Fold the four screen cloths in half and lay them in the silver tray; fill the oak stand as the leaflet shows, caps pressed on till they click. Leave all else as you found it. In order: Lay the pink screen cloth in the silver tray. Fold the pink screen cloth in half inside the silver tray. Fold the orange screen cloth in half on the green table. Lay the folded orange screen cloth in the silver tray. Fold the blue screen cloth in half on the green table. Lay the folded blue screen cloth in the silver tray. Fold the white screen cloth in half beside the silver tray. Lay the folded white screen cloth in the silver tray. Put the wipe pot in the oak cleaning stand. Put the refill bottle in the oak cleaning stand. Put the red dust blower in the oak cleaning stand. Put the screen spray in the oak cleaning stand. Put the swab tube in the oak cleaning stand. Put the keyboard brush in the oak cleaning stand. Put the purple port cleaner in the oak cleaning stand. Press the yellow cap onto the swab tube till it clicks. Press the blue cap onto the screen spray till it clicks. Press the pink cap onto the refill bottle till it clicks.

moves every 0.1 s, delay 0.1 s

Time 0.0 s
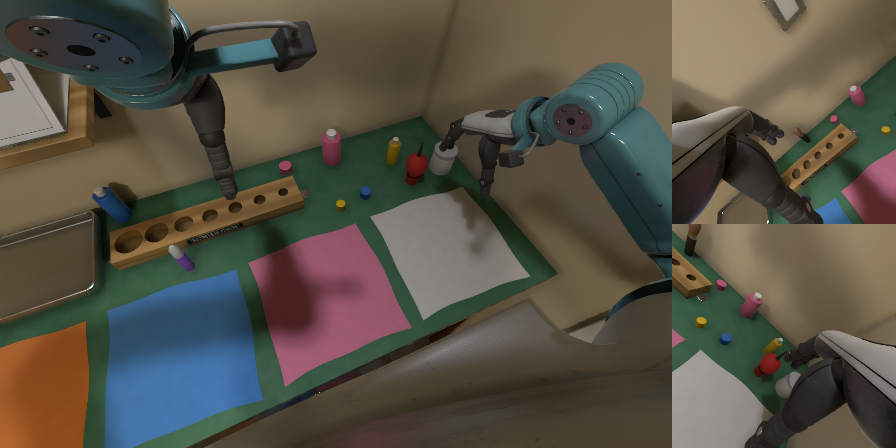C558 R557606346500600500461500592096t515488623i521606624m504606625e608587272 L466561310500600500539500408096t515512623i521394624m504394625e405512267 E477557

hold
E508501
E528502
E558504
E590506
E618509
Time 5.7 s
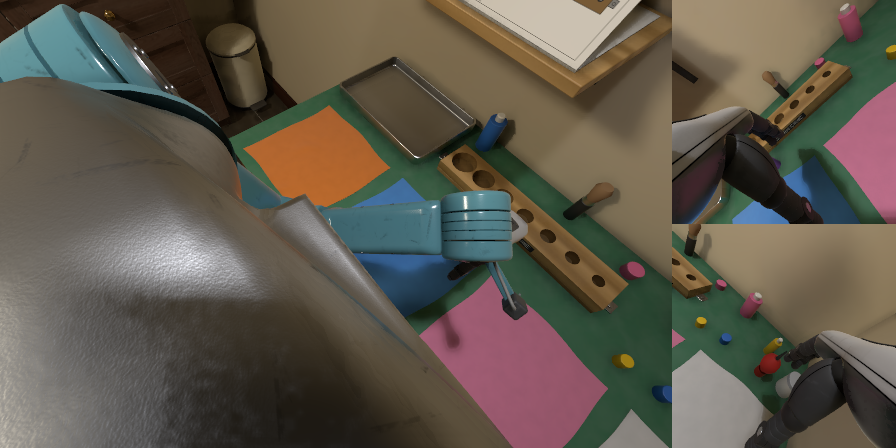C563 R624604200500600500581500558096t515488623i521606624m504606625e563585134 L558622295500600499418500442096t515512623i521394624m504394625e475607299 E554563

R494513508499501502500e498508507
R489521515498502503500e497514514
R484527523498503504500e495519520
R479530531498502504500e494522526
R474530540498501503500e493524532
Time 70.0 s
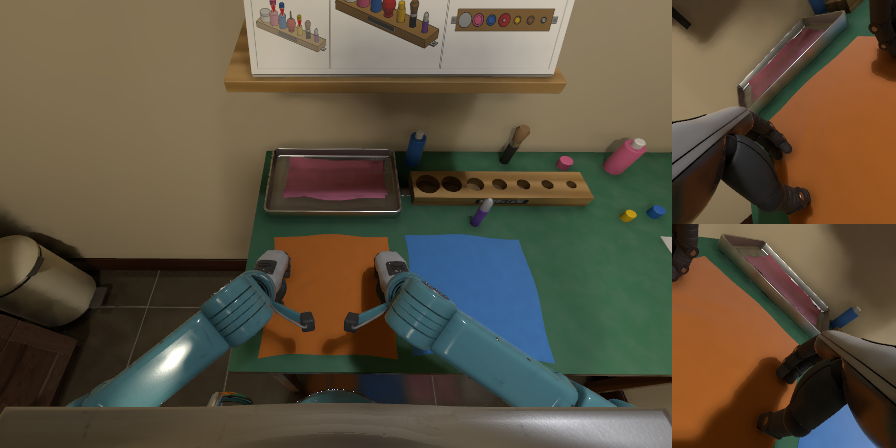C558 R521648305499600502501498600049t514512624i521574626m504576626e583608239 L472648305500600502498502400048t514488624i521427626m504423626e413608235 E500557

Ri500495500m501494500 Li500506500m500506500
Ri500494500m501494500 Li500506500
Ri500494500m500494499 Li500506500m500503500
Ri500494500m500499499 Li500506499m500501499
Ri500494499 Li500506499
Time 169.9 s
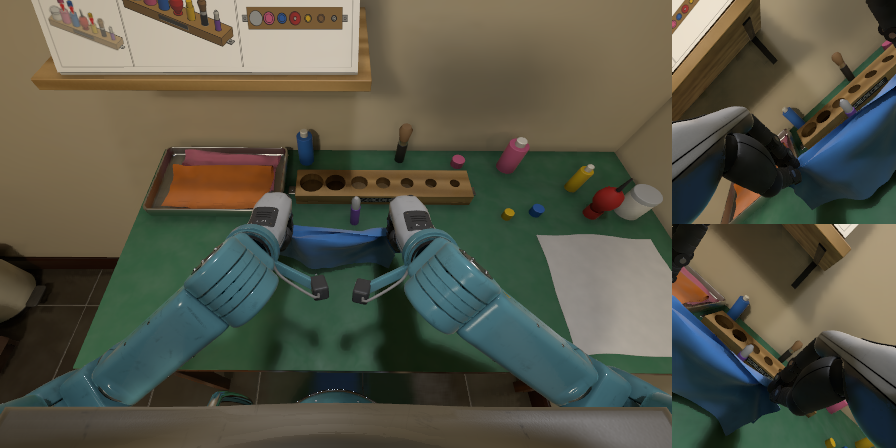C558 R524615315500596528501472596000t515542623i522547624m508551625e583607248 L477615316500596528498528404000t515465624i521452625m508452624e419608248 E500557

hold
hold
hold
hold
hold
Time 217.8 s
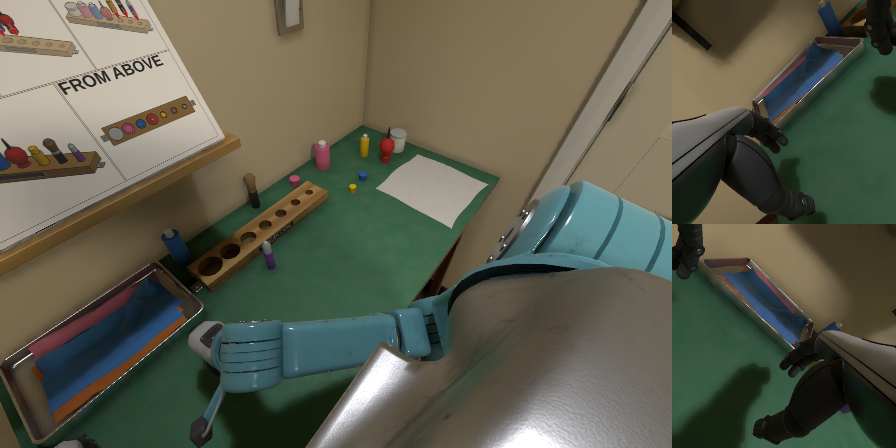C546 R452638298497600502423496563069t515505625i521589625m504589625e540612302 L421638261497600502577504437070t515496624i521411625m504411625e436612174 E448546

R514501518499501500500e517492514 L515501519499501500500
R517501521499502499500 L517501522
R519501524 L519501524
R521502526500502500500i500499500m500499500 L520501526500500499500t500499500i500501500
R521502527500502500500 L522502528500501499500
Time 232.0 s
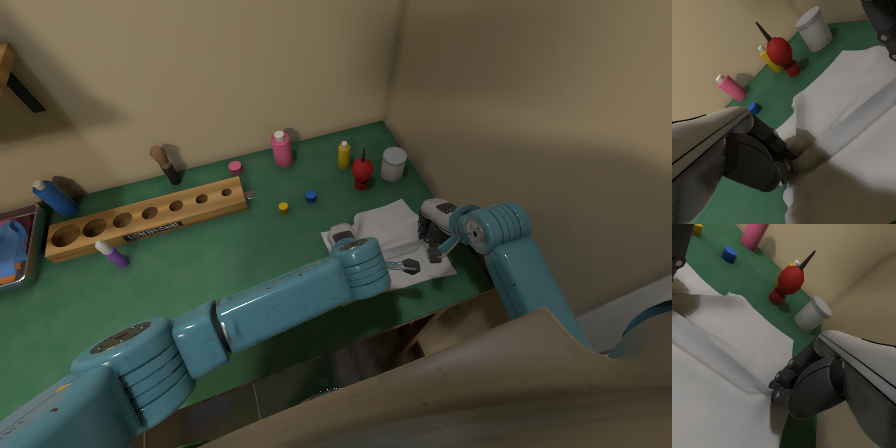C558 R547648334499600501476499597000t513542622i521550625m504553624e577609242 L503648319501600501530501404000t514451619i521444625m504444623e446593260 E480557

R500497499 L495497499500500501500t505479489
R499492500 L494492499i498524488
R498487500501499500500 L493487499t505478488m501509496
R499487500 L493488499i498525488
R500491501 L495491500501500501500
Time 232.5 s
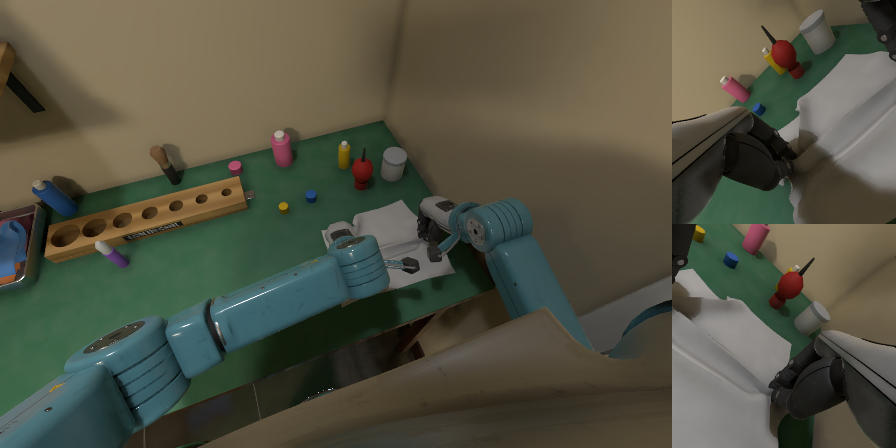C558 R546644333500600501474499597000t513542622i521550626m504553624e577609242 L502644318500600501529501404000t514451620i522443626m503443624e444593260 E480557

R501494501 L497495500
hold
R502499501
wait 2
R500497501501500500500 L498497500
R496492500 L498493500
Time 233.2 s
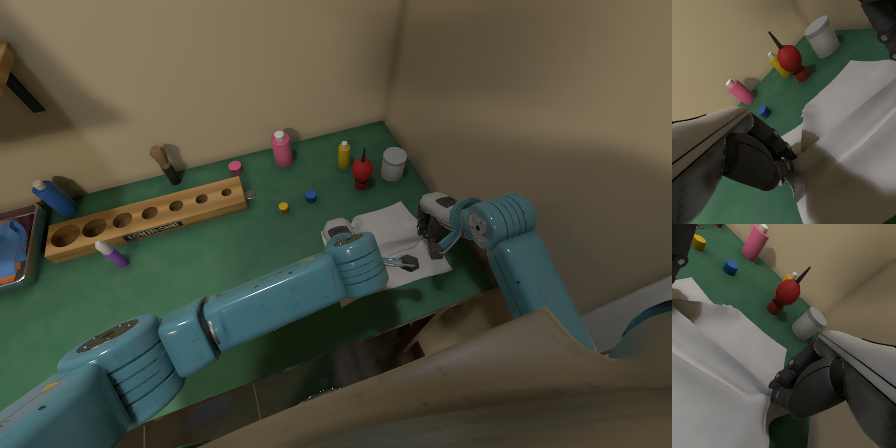C558 R545642333499600501474499597000t513542622i521550626m504553624e577609243 L501642318500600502529502404000t514451620i521443626m503443624e443593260 E480557

R494488499502500500500 L497489500501499501500e495493507
R492485500 L496486500502500501500e491489511
R491483500502499500500i497474486 L493483499503500501500e489490509
R491481501503499501500 L491481498502500501500e488494505
R491480501503499501500 L490480498502500501500e489496503
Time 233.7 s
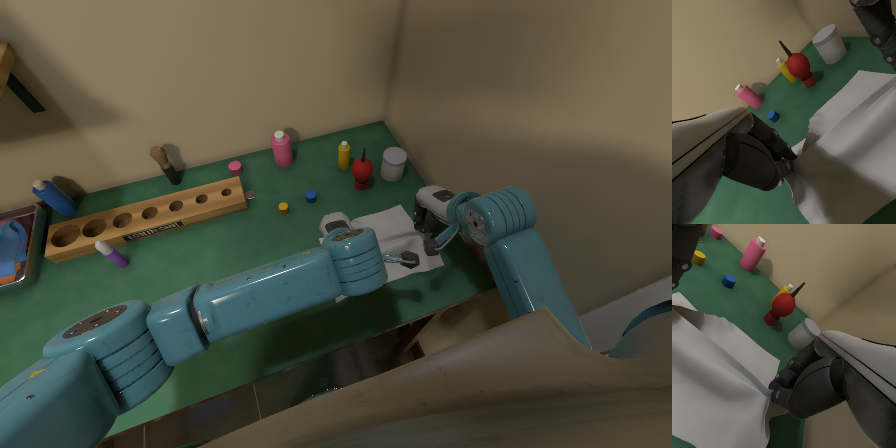C558 R542636333499600504473496596000t513542622i521550625m504552623e576610244 L500636318499600505529505405000t513451620i521443626m503443624e440590263 E480557

R490481501503499501500 L488481499503500501500i498525487e488496503
R488482501503499501500e501500507 L487483499504500501500m501510495
R486483500504499501500e507499509 L485484498504499502500t506477487
R483483500505498501500e504500508 L483483498504499502500
R481484500505498502500 L481484499504499502500
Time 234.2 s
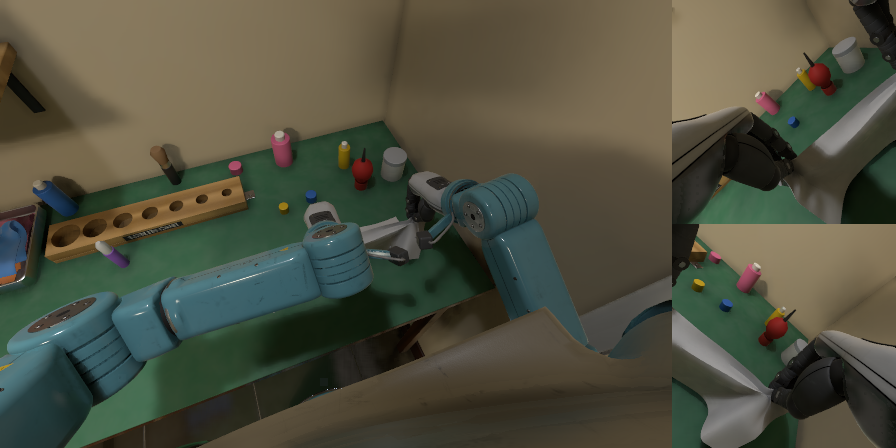C558 R536626333497599511472489595000t513542622i521550625m504552623e576610247 L493626318497599511530511405000t514451620i522444626m503443625e433588265 E480557

R479484500505498502500 L479484499505499502500
R478485499505498502500t506530485 L478485498505498502500
R480486499505498502500e495501507 L480486499505498502500
R483488500504498501500m501491496e503499510 L482489499504499502500i497525488
R487492500503499501500e504498509 L487492499503499501500
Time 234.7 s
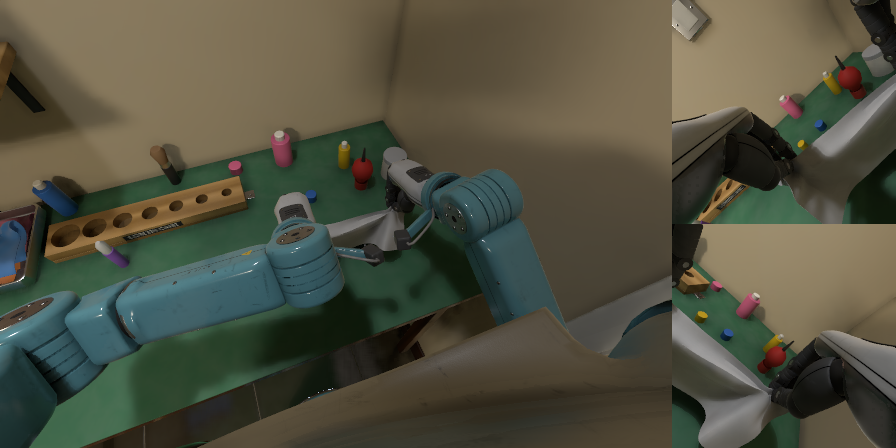C558 R525617333493598520469479593000t513542622i521550625m504553624e572611250 L482617317493598520531521407000t514451620i522444626m503443625e424586264 E480557

R491494500t506530484i496474486 L491494500
R496497500501500501500 L495497500m502511495
hold
Rm500490495
Rt506531484 L500500500501500501500
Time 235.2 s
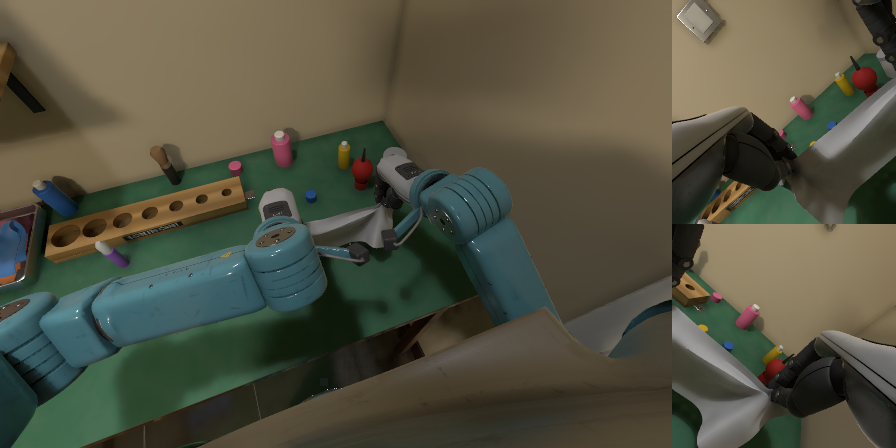C558 R520614334492597523469476592000t514542623i522549625m505552624e572611253 L478615317492597522532524408000t514451620i522444626m504443625e420585263 E480557

hold
L500500500500500500500
Rm502490495
hold
hold
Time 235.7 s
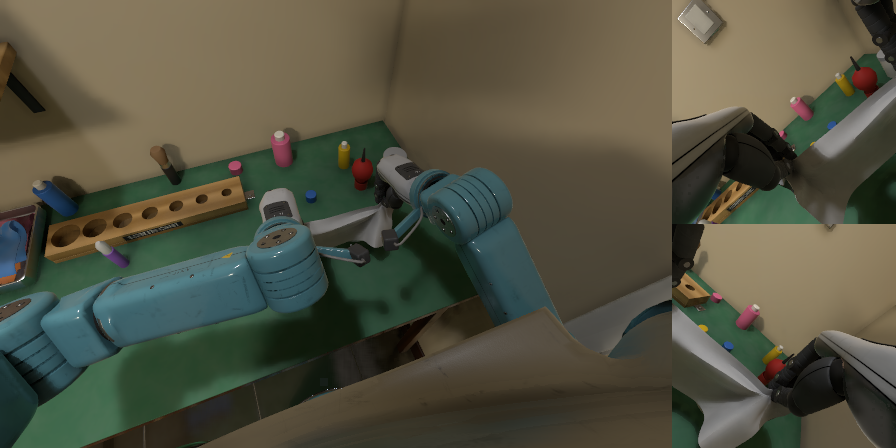C558 R520614334492597523469476592000t513543623i522549625m504552624e572611253 L478614317492597523532524408000t514451620i522444626m504443625e420585263 E480557

hold
R500500500
hold
hold
hold
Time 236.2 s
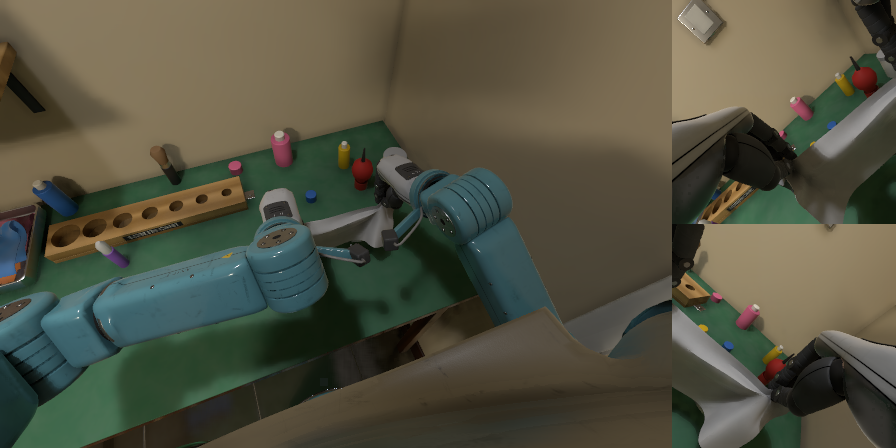C558 R520614334492597523469476592000t514543623i522549625m505552624e572611253 L478615317492597523532524408000t514451620i522444626m504443625e420585263 E480557

hold
B500501500
B500505500
B501511500
B501518500
B501525500
B501531500
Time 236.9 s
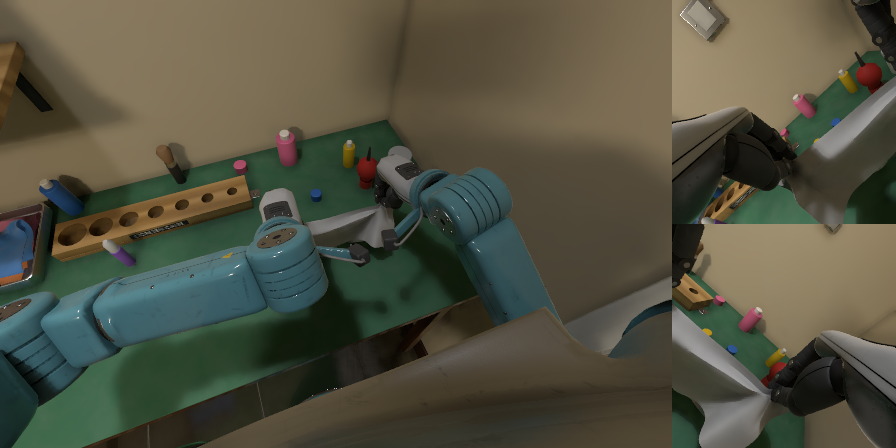C558 R520615334492597523469476592000t514543623i522549625m505552624e572611253 L478615317492597523532524408000t514451620i522444626m504443625e420585263 E480557

B502537500
Li497526487 B502543500
B502548500
B503553500
B503557500
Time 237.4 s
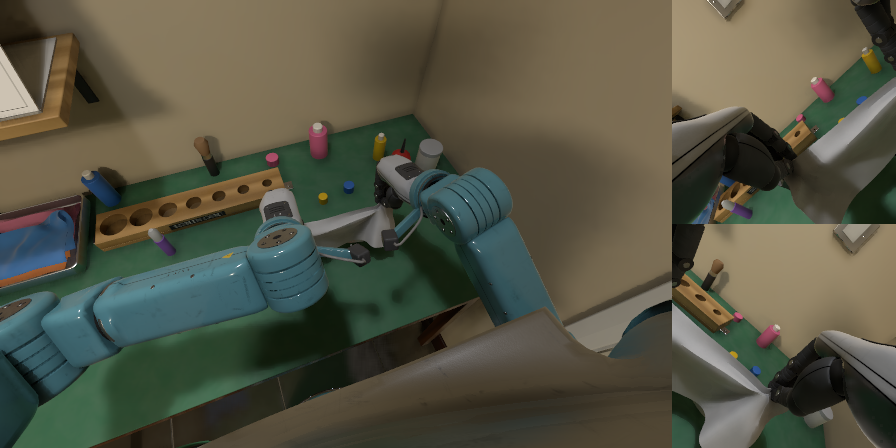C558 R520615334492597523469476592000t514543623i522549625m505552624e572611253 L478615317492597523532524408000t514451620i522444626m504443625e420585263 E480557

B503560500
B503563500
B503566500
B503568500
B503570500
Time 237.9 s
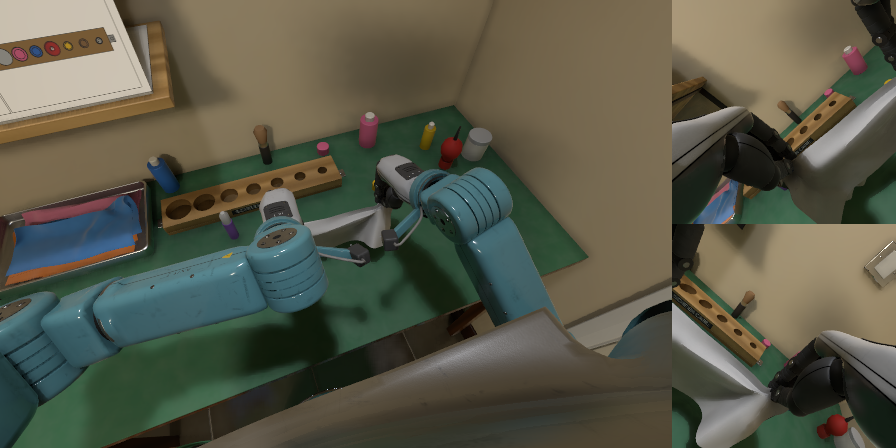C558 R520614334492597523469476592000t514543623i522549625m505552624e572611253 L478614317492597523532524408000t513451620i522444626m504443625e420585263 E480557

B503570500
B503570500
B503569500
B504567500
B504565500
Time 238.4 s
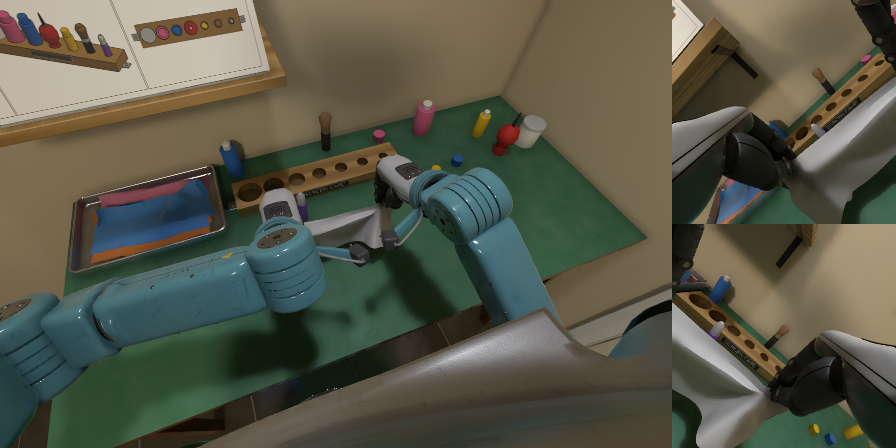C558 R520614334492597523469476592000t514543623i522549625m505552624e572611253 L478615317492597523532524408000t514451620i522444626m504443625e420585263 E480557

B503563500
B502560500
B502556500
L500500500 B502551500
B503546500
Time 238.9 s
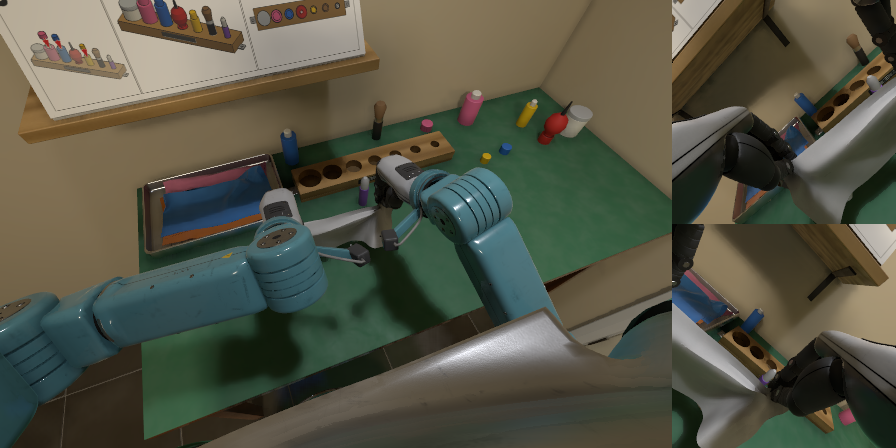C558 R520614334492597523469476592000t514543623i522549625m505552624e572611253 L478614317492597523532524408000t514451620i522444626m504443625e420585264 E480557

B502541500
B502535500
B501529500
B501522500
B501516500
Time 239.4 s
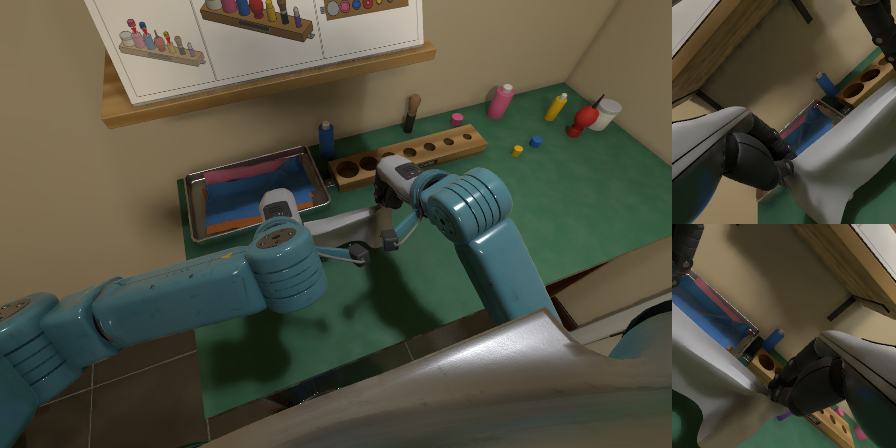C558 R520614334492597523469476592000t514543623i522549625m505552624e572611253 L478615317492597523532524408000t514451620i522444626m504443625e420585263 E480557

B501509500
hold
hold
hold
hold
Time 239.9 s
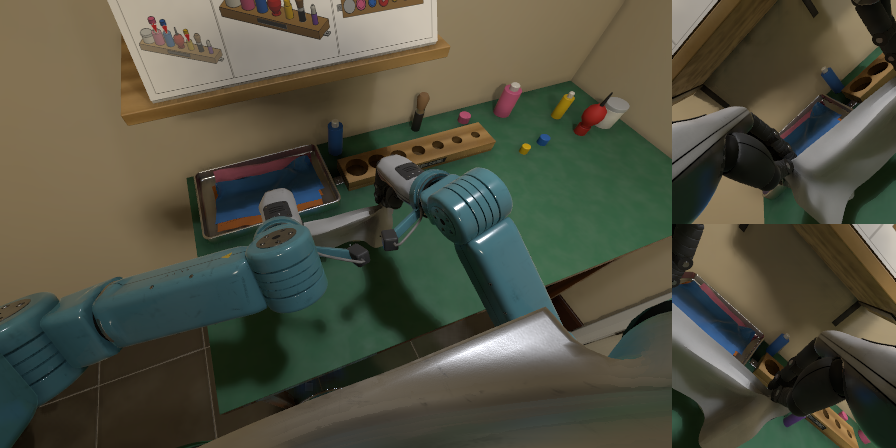C558 R520614334492597523469476592000t514543623i522549625m505552624e572611253 L478615317492597523532524408000t514451620i522444626m504443625e420585263 E480557

hold
hold
hold
R500500500 L500500500
E504500
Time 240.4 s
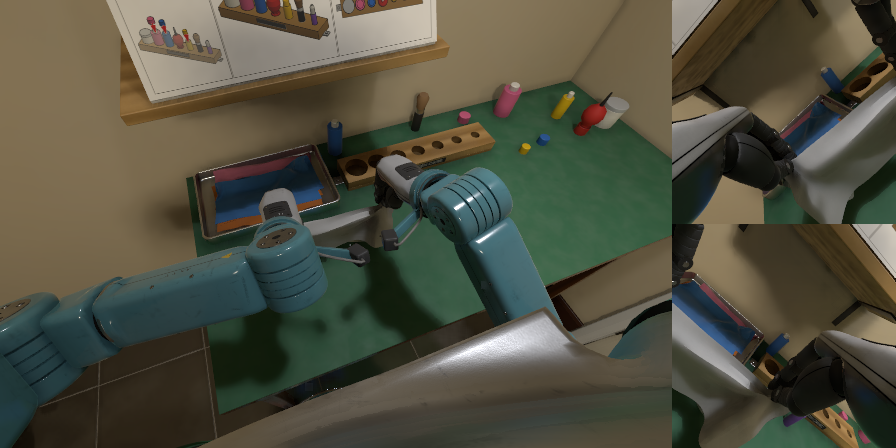C558 R520614334492597523469476592000t514543623i522549625m505552624e572611253 L478615317492597523532524408000t514451620i522444626m504443625e420585263 E480557

E523500
E551500
E572500
E572500
E550500
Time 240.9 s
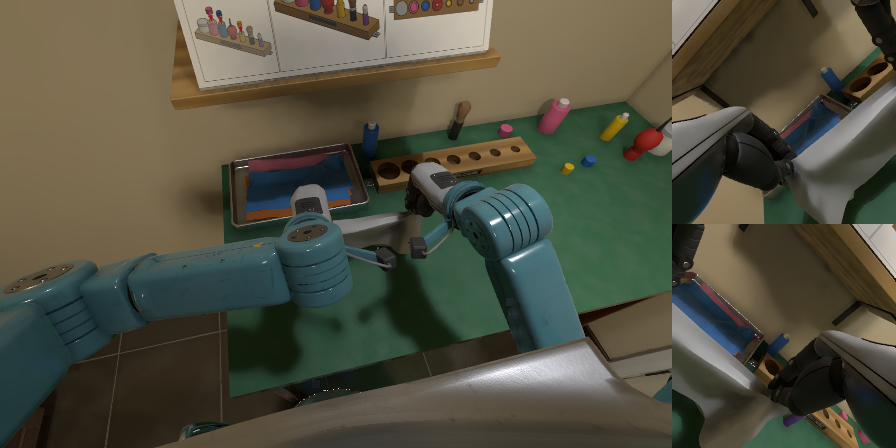C558 R538614328496597524485476596000t514543623i522549625m505552624e575611240 L494615319496597524515524404000t514451620i522444626m504443625e427585276 E490557

hold
hold
hold
hold
hold
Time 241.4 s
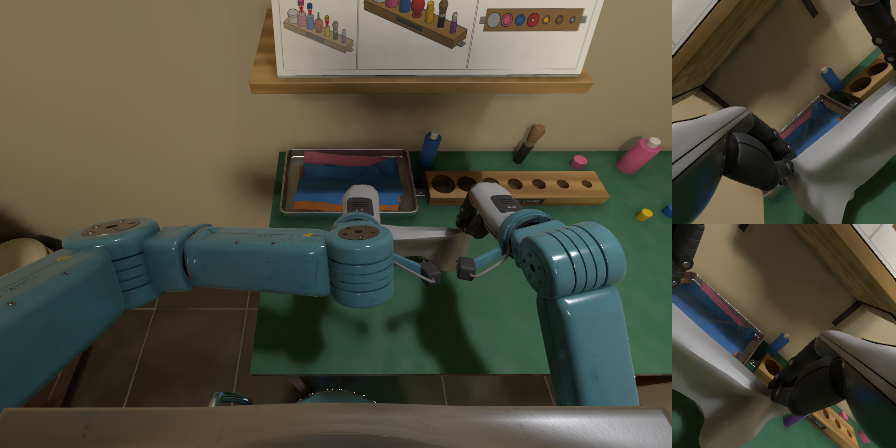C558 R554614320500597524502476597000t514543623i522549625m505552624e575611226 L509615319500597524498524403000t514451620i522444626m504443625e436585288 E500557

hold
R494500501 L494501501
R487501503501500500500 L487501503501500500500
R481501504e495501506 L481502504
R477502505501500500500e500500510 L477502504501500500500
R475502505501500500500e501500512 L475502505502500500500
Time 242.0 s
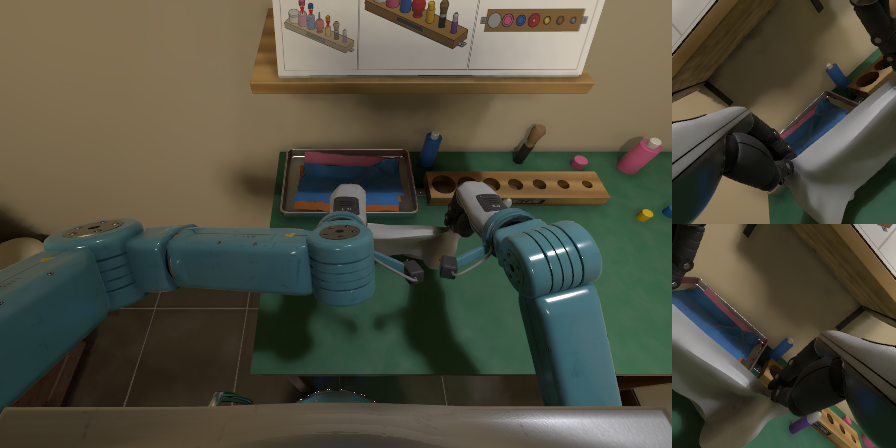C558 R548615321500597525502475597000t514543623i522549625m505552624e573611228 L503615320500597525498525403000t514451620i522444626m504443625e431585288 E500557

R474502506502500500500e498500513 L473503506
R474503507502500500500e493501511 L473504507501500500500
R476503507502500500500e494501512 L475504508502500500500
R480504508e499500513 L479504508
R484505509502500500500e499499512 L484505508502500500500
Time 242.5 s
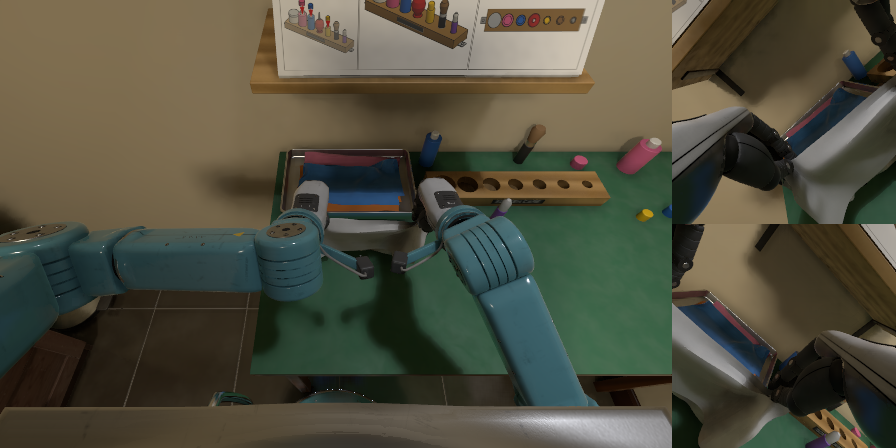C558 R535616325501596528502472596000t514543623i522549625m505552624e571612234 L490617324501596528498528404000t514451620i522444626m504443625e417583285 E500557

R488506510e503498511 L488507511
R491508512502499500500e507497512 L491509513502500500500
R494510515502499500500e505498511 L493511515502500500500
R495511517502500501500e499499509 L494513517502500500500
R496511518 L495512518
